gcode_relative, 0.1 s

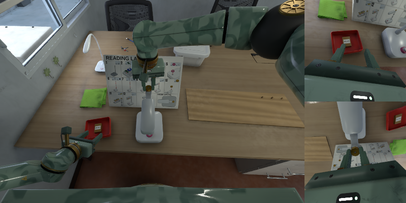R 486 14 278, 0 0 -100, -12 99 0, 24. L 354 270 101, 75 -15 -64, -19 -98 1, 58. Base. Head 0 54. Camera 118 0 682, 59 0 -81, 0 -100 0

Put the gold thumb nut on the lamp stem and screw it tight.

T1 G91 G1 X0.0 Y0.0 Z0.0 A0.0 B0.0 C-5.5 S0.0
